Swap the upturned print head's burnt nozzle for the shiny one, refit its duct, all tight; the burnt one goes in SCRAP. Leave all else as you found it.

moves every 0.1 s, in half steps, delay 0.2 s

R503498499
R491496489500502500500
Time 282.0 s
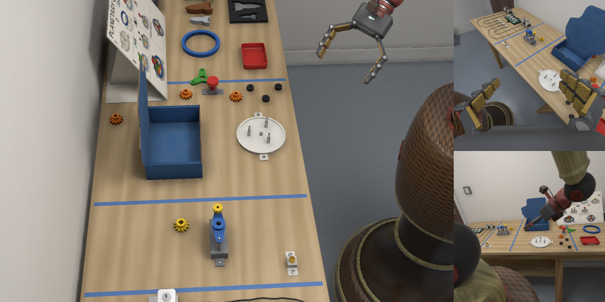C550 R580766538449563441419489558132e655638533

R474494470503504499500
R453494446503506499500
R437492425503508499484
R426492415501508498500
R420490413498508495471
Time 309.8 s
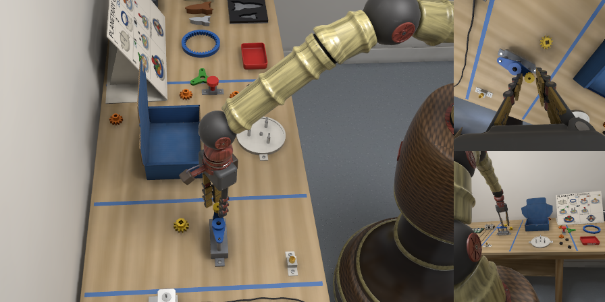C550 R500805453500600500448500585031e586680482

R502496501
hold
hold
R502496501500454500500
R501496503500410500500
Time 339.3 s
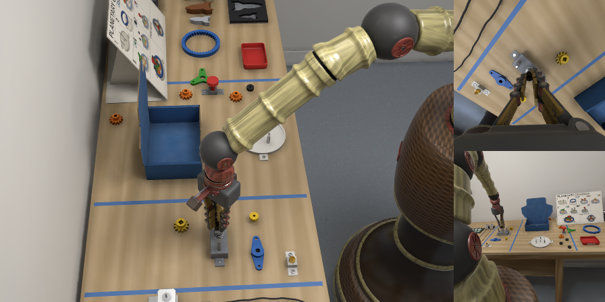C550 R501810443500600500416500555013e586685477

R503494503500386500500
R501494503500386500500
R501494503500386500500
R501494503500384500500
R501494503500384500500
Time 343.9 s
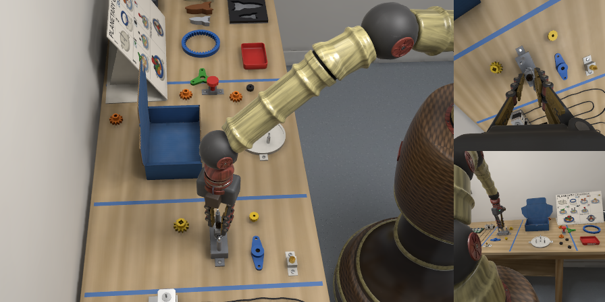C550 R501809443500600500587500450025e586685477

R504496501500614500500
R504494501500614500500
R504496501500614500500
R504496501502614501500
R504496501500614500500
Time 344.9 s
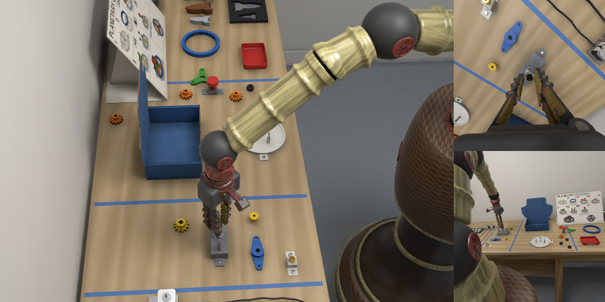C550 R502809443500600500416500446025e586685477

R502496501500614500500
R504496501502614501500
R502494501502616501500
R503496499499610502475
R502496501499582502500
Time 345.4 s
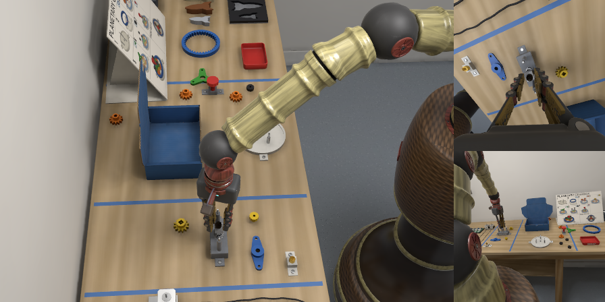C550 R501809443500600500406500534025e586685477

R504496501500550500500
R502494501500524500500
hold
hold
R504496501
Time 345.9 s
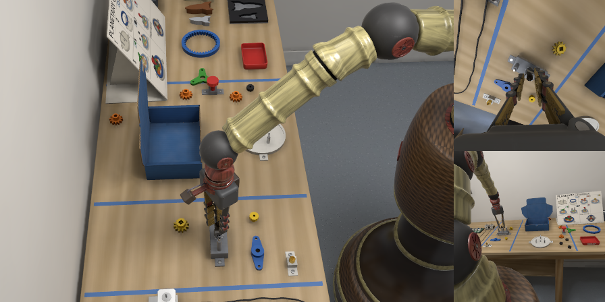C550 R501809443500600500445500583022e586685476

hold
hold
R504496501500454500500
R504496501500410500500
R504496501500388500500
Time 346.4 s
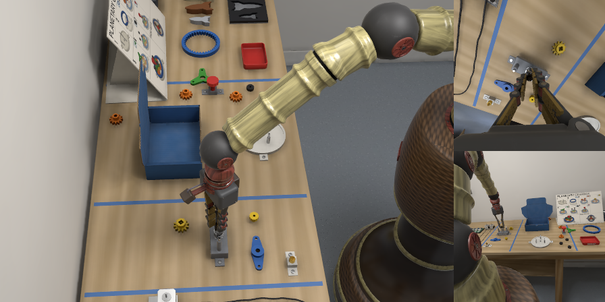C550 R501809443500600500443500582013e586685476

R504496501500386500500
R503496503500384500500
R503496503500386500500
R503496503500386500500
R503496503500386500500
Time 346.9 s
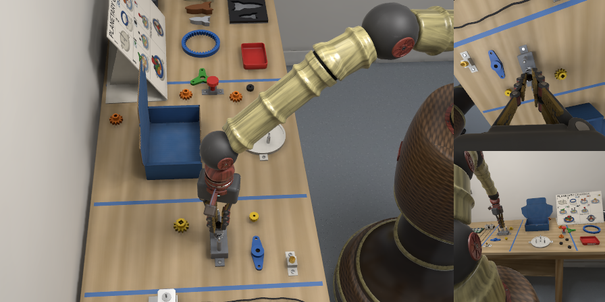C550 R501809443500600500400500496013e586685476

R503496503498384499500
R501496503500384500500
R501496503500386500500
R502496501500386500500
R502496501500386500500
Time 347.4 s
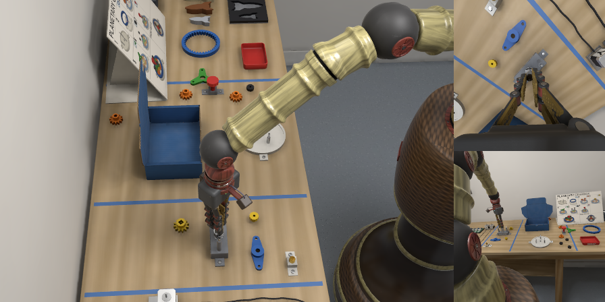C550 R501809443500600500451500413012e586685477

R502496501500384500500
R502496501500386500500
R502496501500386500500
R502496501498386499500
R502496501498384499500
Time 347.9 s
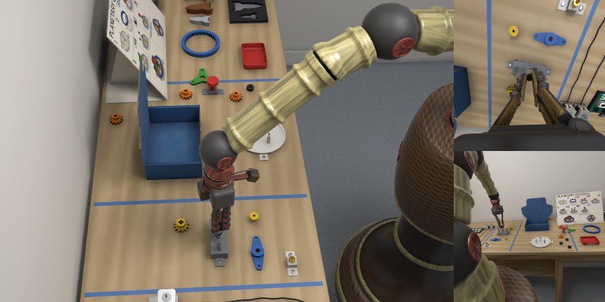C550 R501809443500600500548500412012e586685477

R502496501500384500500
R502496501500386500500
R502496501498386499500
R502496501498386499500
R502496501500384500500
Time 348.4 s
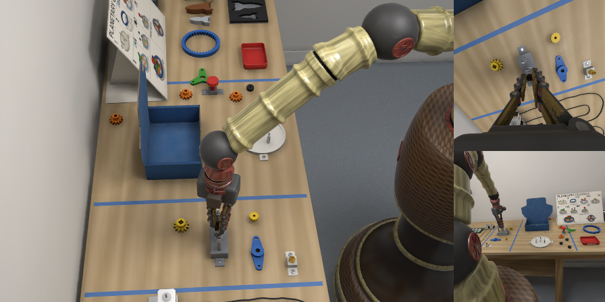C550 R501809443500600500600500496013e586685477

R502496501500384500500
R502496501500386500500
R504496501500386500500
R504496501500386500500
R504496501500390500512
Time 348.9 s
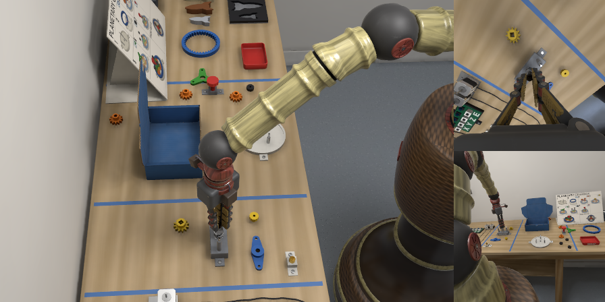C550 R501809443500600500556500583013e586685476

R504496501500416500500
R504496501500448500500
R504496501500476500500
hold
hold
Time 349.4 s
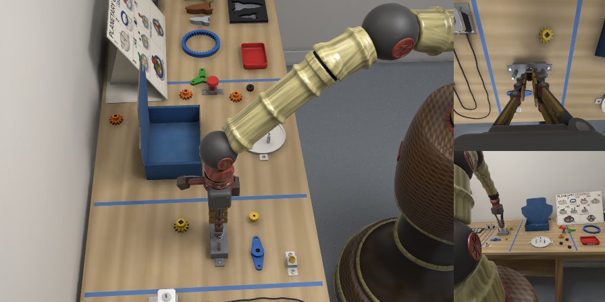C550 R501809443500600500486500599013e586685476

hold
hold
hold
R501494503500546500500
R501494503500592500500
R501496503499614502500
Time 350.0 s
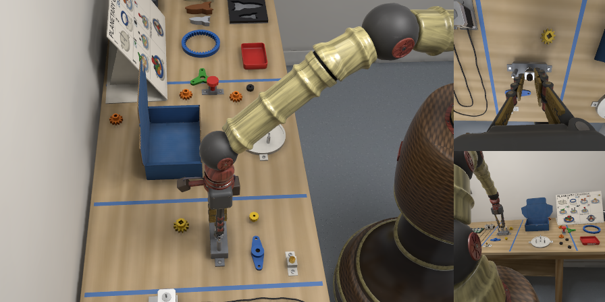C550 R501809443500600500487500599025e586685476

R502496501499614502500
R504496501500614500500
R502494501500614500500
R502496501500614500500
R502496501500614500500
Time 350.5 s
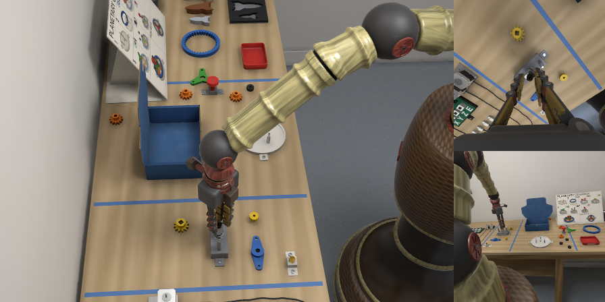C550 R501809443500600500577500564025e586685477

R503496503500614500500
R503496503500614500500
R503496503500616500500
R504496501500616500500
R504496501500614500500
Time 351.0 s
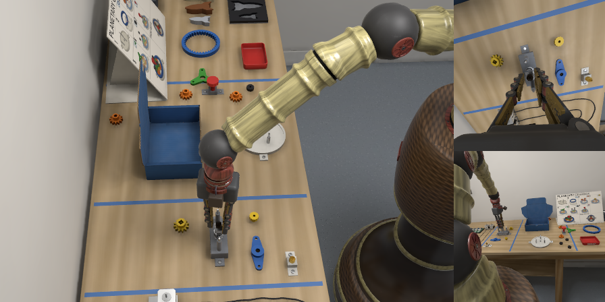C550 R501809443500600500595500469025e586685477

R504496501500614500500
R504496501500614500500
R504496501500614500500
R504496501500614500500
R504496501500614500500
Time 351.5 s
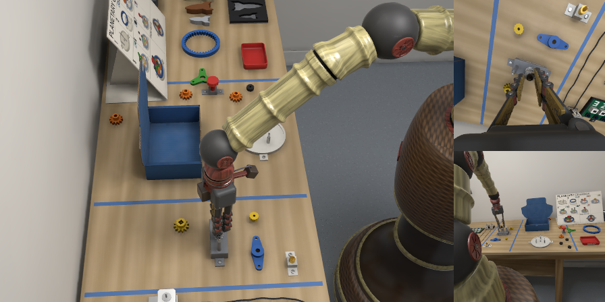C550 R501809443500600500523500403025e586685477

R504494501500616500500
R504494501500616500500
R504496501500614500500
R502496501500614500500
R502496501500614500500
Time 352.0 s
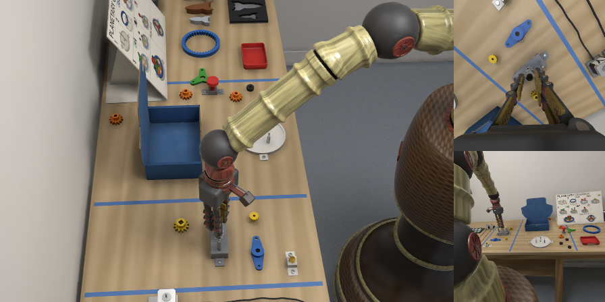C550 R501809443500600500428500430025e586685477

R502496501500614500500
R504496501500614500500
R504496501500616500500
R502496501502616501500
R502496501502610501475
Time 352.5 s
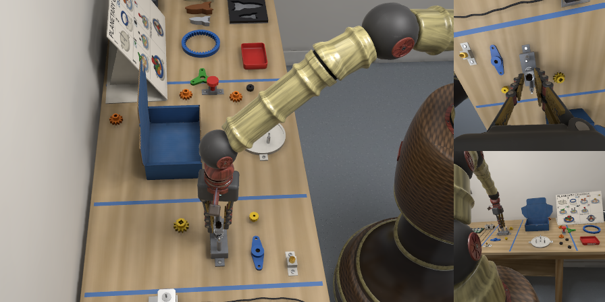C550 R501809443500600500403500524025e586685477

R503496499500582500500
R504496501499550502500
R503496503499524502500
hold
hold
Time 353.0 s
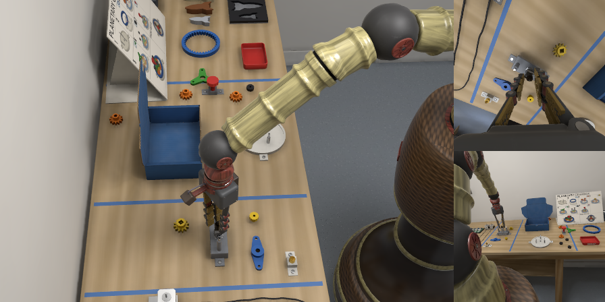C550 R501809443500600500442500581025e586685477

hold
hold
hold
R502496501500454500500
R502496501500408500500
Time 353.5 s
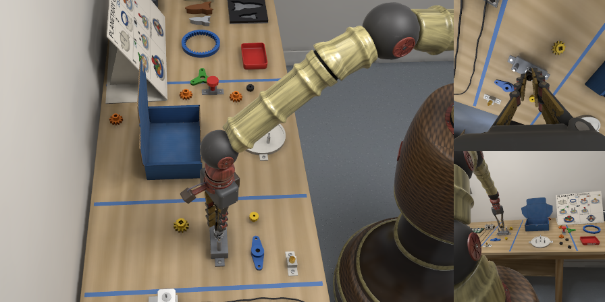C550 R501809443500600500445500583013e586685477

R501494503500386500500
R501496503500386500500
R501494503500386500500
R501494503500386500500
R501494503500386500500
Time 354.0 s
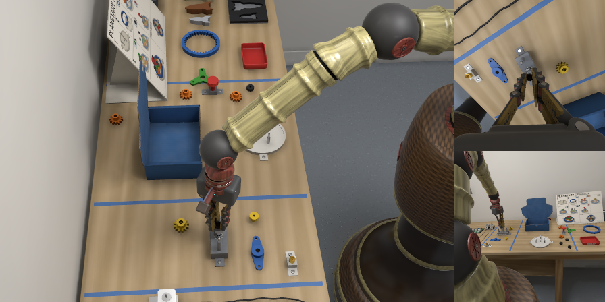C550 R501809443500600500401500517013e586685477

R501494503500386500500
R501494503500386500500
R501494503500384500500
R501494503500384500500
R501494503500386500500
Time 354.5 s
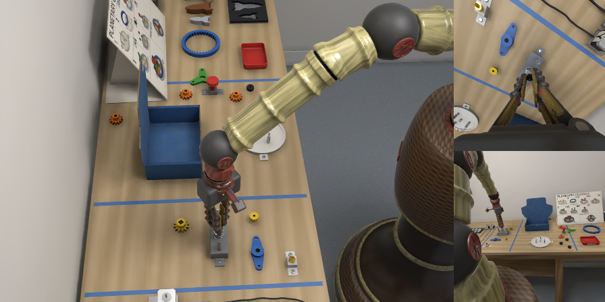C550 R501809443500600500427500432013e586685477

R501494503500386500500
R502494501500386500500
R502494501500386500500
R502494501500384500500
R502494501500384500500
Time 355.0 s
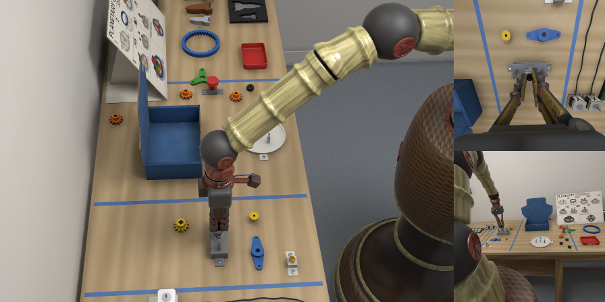C550 R501809443500600500530500404013e586685477

R502494501500386500500
R502494501500386500500
R502494501500386500500
R502494501500384500500
R502494501500384500500
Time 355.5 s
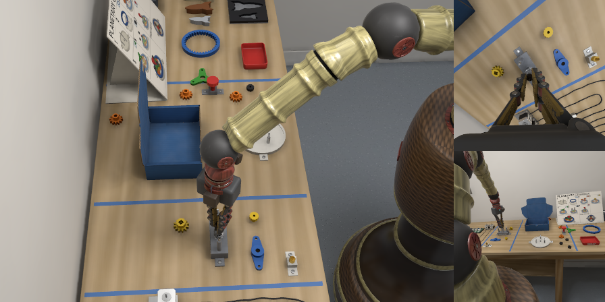C550 R501809443500600500597500476013e586685477

R502494501500386500500
R502494501500386500500
R502494501500386500500
R502496501500386500500
R502494501500386500500
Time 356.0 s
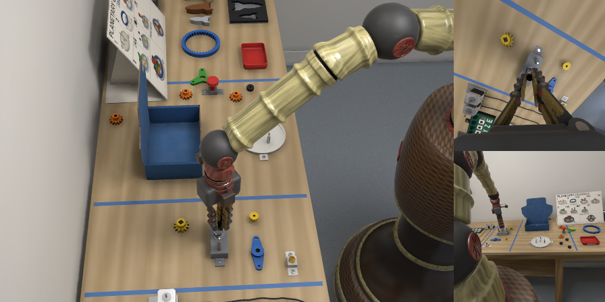C550 R501809443500600500571500570013e586685477

R502494501500390500512
R502496501500416500500
R502496501500448500500
R502496501500476500500
hold
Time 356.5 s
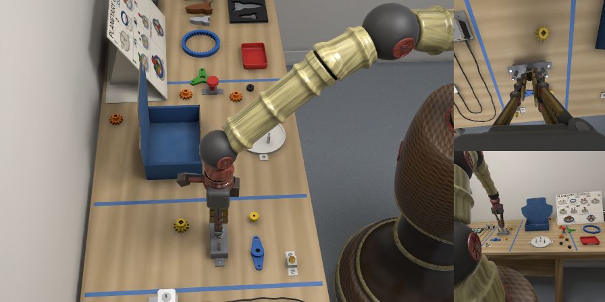C550 R501809443500600500492500600013e586685477

hold
hold
hold
hold
R503494503500542500500
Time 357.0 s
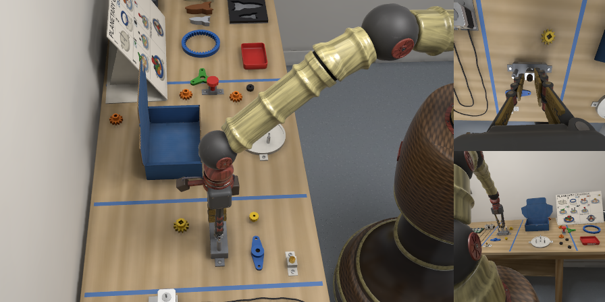C550 R501809443500600500485500599025e586685477

R503494503500584500500
R503494503499606502500
R504496501500606500500
R502496501500606500500
R502498501500608500500
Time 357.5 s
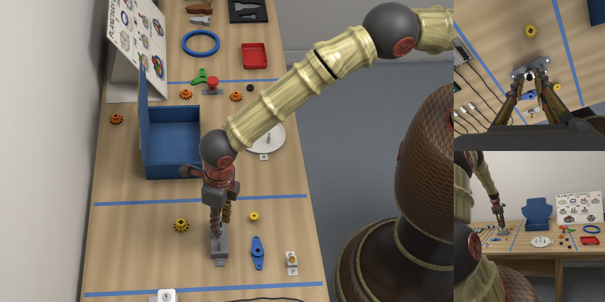C550 R501808443500600500549500587025e586685477

R501496503502608501500
R503496503500606500500
R504496501500606500500
R504496501500606500500
R502496501500606500500
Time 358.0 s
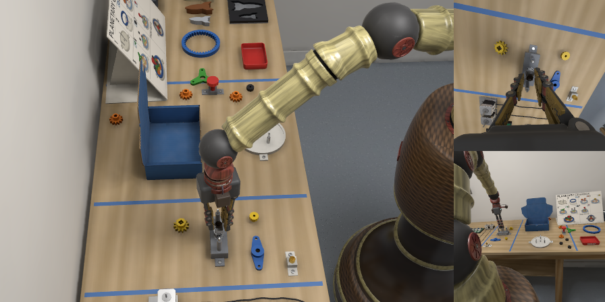C550 R501809443500600500598500520025e586685477

R501496503500608500500
R503496503500608500500
R504496501500602500475
R504496501500578500500
R504496501500550500500
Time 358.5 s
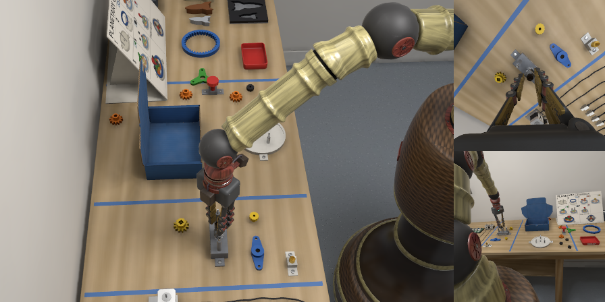C550 R501809443500600500573500431025e586685477

R504496501500524500500
hold
hold
hold
hold
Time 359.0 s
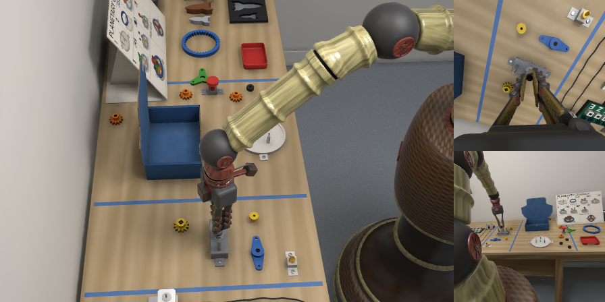C550 R501809443500600500547500412014e586685477

hold
R501494503500456500500
R501492503500412500500
R501490503500390500500
R501490503500388500500
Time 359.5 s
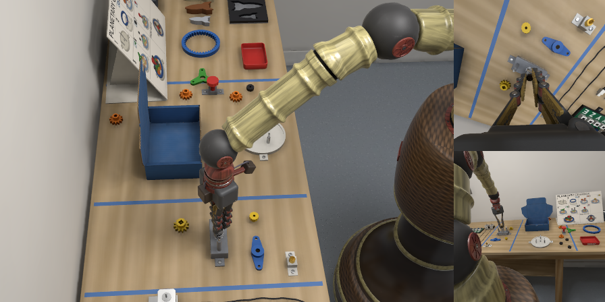C550 R501809443500600500564500423013e586685477

R502488501499388502500
R502488501499388502500
R502488501500388500500
R502488501500388500500
R502488501500388500500
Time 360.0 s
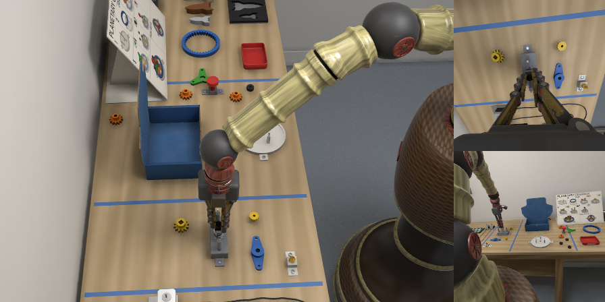C550 R501809443500600500599500512013e586685477

R501488503500388500500
R501488503500388500500
R504492501500388500500
R504500501500388500500
R504500501500396500500
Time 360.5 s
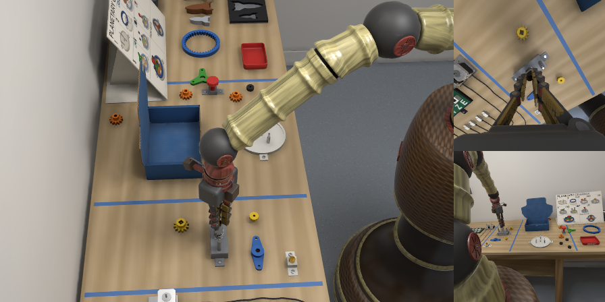C550 R501807443500600500544500590013e586684477

R504498501500432500500
hold
hold
hold
R503472503
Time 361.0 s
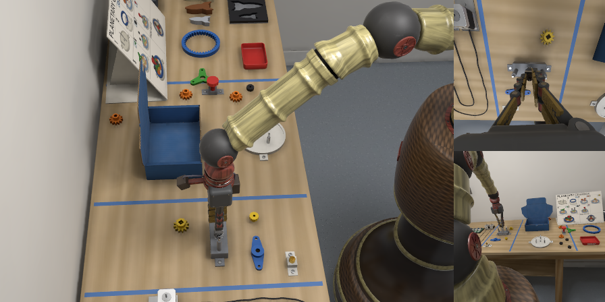C550 R501808443500600500485500599013e587684477

R504450508503502503500
R503442528511512518500
R508456551520522534500
R510466569525530545500
R512472576524532546500
R513478585522532548500
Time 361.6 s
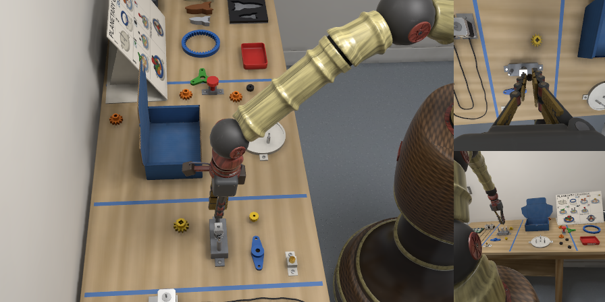C550 R502798450484598510497490599013e597672478

R515482596519534549500
R520486606517534550500
R524488614513534547500
R527492617508530543500
R529494618507528536500
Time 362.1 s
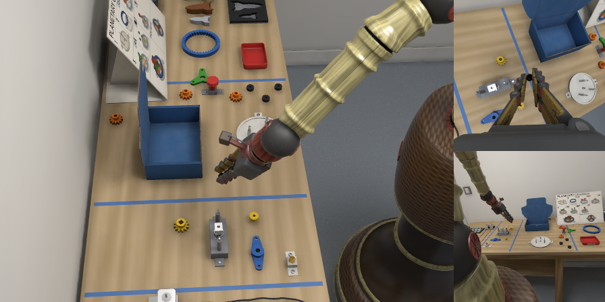C550 R505794474452581534532480593013e610666483

R534500617503526528500
R534502617500524523500
R535506618499522516500
R538506617498522512500
R539506615495522509500
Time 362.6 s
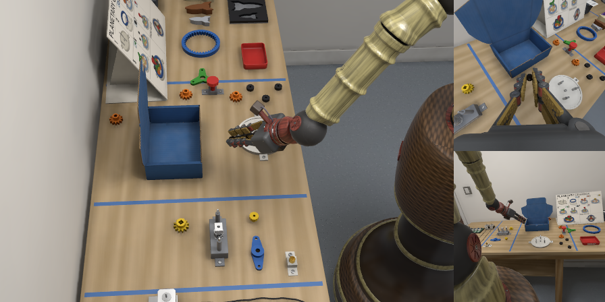C550 R511793501442566547555489583013e617668491

R539508615496522507500
R539510615497520503500
R539512613495520502500
R538512610496520501500
R540512611496522499500
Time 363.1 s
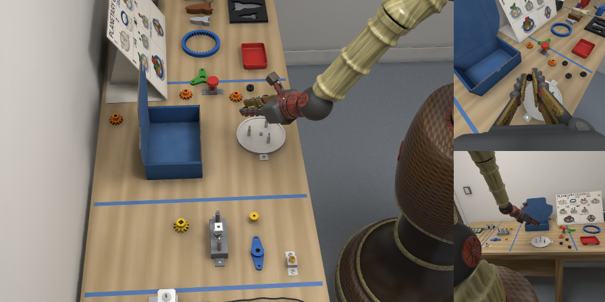C550 R521797533447564555570497571013e621668505

R540510611498522499500
R542512612498522499500
R542512612498522499500
R542512612500522500500
R540510611502522501500
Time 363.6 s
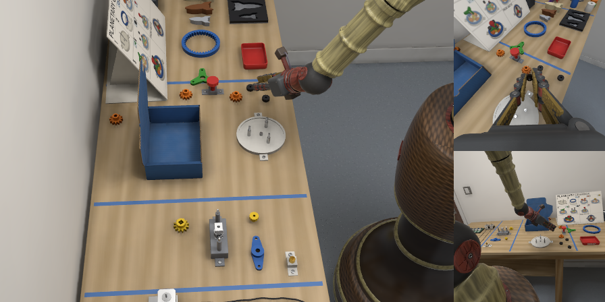C550 R530801562458567562582500557013e620670516

R539510607504522501500
R533508590505520504500
R526504566505514504500
R515500535504508501500
hold
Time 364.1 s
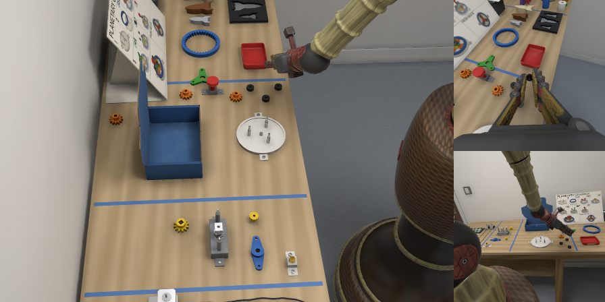C550 R539804589469565569591500541013e619673526

hold
hold
hold
hold
R492498525
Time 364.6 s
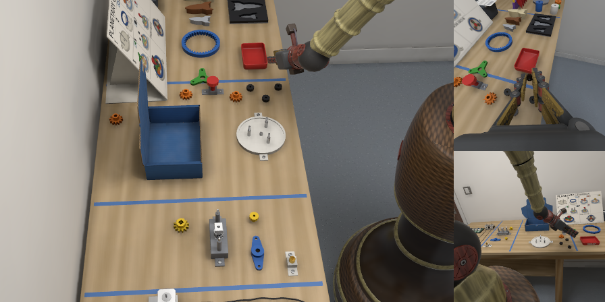C550 R540804591470564571592500539013e619674527

R479500548
R464502574
R457504589
R457512593
R462524586
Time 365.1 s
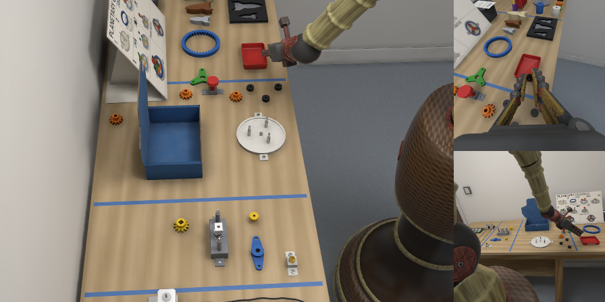C550 R535805602471565571592500539013e616676531

R470544568
R479560548
R492558525
R497542508501498503517
R503520499
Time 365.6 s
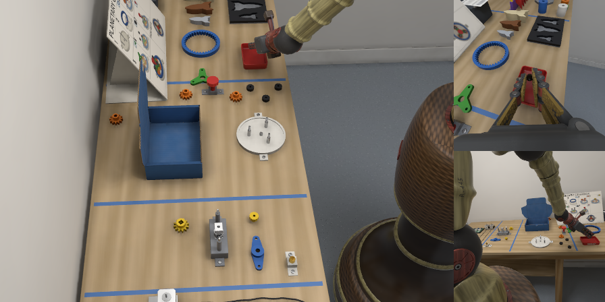C550 R526816621471565571592499538013e607688543

hold
hold
hold
hold
hold
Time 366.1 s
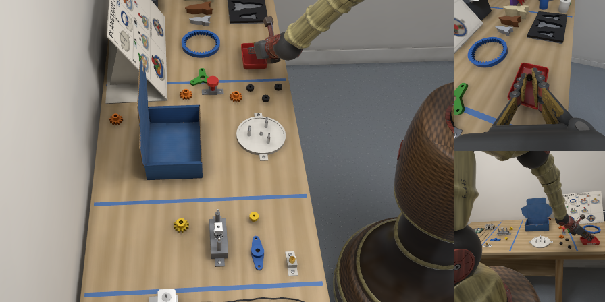C550 R526821621470564571592500539013e605693544

hold
hold
hold
hold
hold
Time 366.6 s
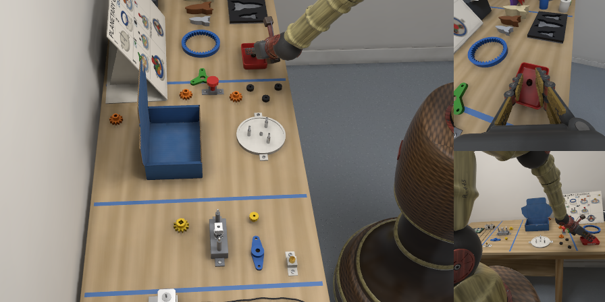C550 R526821621470564571592500539030e605693544

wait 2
R501496498
hold
R501498498
R503498499
hold
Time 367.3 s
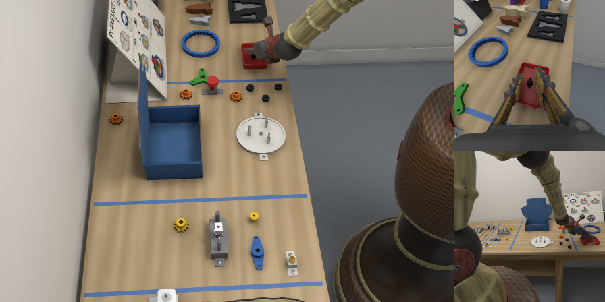C550 R526821621470564571592500539030e605693544

R503492499
R503470499
R501444492
R503426461498494499500
R505426424498490499500
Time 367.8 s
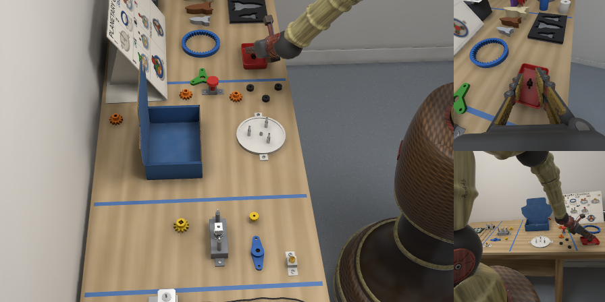C550 R526818621470564571592500539030e606692544

R508436397499486497500
R507454386499486497500
R505466381499484497500
R506474379498484499500
R508478378498484499500
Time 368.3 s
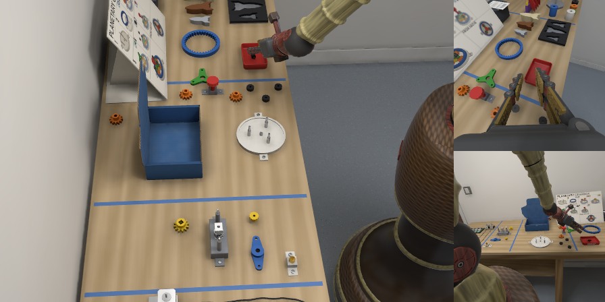C550 R527802595462565566587500550030e616674530

R510480379500484500500
R508480380500484500500
R508484378500484500500
R508486378500484500500
R510488379500484500500
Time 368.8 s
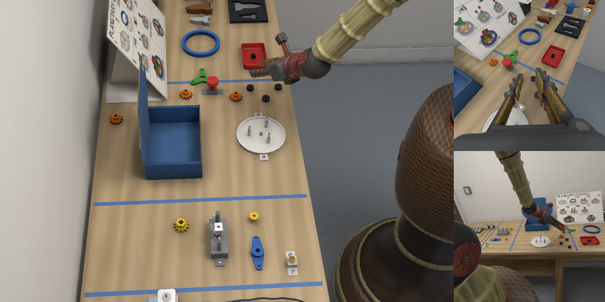C550 R528797566454565561580500561030e622669518

R508488378500484500500
R508488378500484500497
R510490379500486500497
R510492379502486501497
R511492377501484498500
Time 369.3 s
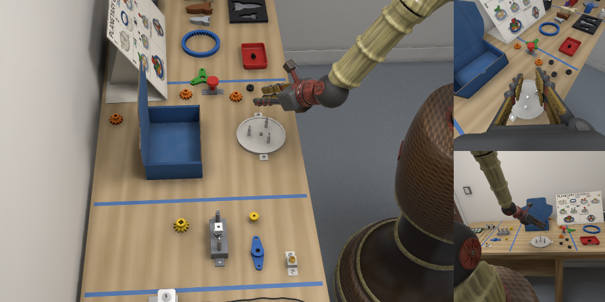C550 R531794531446564554570499572030e628664504

R513494377501484498500
R513494377499486496500
R513498377498486493500
R513500377497486490500
R515502378496486488500
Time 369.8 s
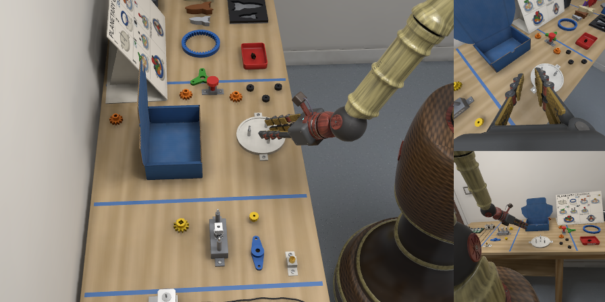C550 R533793503441564549561497579027e630663494

R515502376493486485500
R517504377492484480500
R519508377490484473500
R521514378486482466500
R521518378482482460500
